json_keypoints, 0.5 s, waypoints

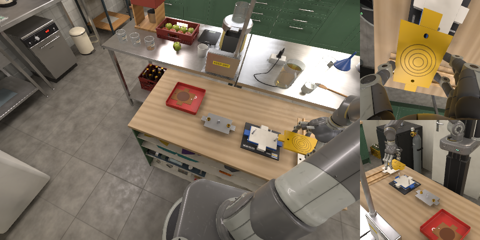R 505 -333 1002, 2 0 -100, 99 11 2, 146, tips 0 -73 176, 30 62 179, 0 96 176, -30 48 178. Base. Camera 8 175 1730, 53 14 -83, 26 -97 0
{"arm": {"points": [503.3, -332.8, 1121.6, 423.0, -342.0, 1000.1, 587.9, -324.3, 1003.1], "thumb": [0.0, -73.4, 175.9], "index": [30.3, 62.3, 179.1], "middle": [0.0, 95.8, 175.9], "ring": [-30.3, 48.4, 178.3]}, "base": [0.0, 0.0, 0.000]}

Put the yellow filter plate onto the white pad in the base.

{"arm": {"points": [545.9, -192.3, 1106.3, 473.0, -199.8, 985.1, 622.5, -183.7, 987.6], "thumb": [0.0, -54.7, 177.4], "index": [30.3, 45.2, 179.0], "middle": [0.0, 95.7, 176.4], "ring": [-30.3, 32.2, 176.3]}, "base": [-0.1, 0.0, 0.000]}
